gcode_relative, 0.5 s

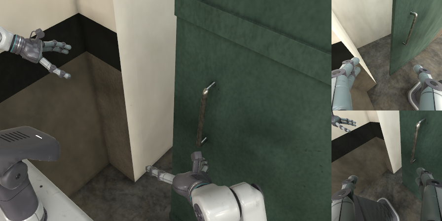R 361 -90 1263, 41 72 -55, 78 -59 -19, 126, tips 0 -75 146, 12 74 147, -12 74 147. L 436 467 1285, 66 -48 -58, -62 -78 -6, 120, tips 0 69 146, 12 -68 147, -12 -68 147. Camera -39 -384 2014, 52 44 -73, 65 -76 0

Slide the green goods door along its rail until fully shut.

T2 G91 G1 X40.5 Y-54.6 Z-53.5 A-2.1 B-1.1 C-0.5 S87.1
T2 M100 (thumb) 0.0 -7.9 0.5
T2 M100 (index) 0.0 15.1 0.3
T2 M100 (middle) 0.0 15.1 0.3
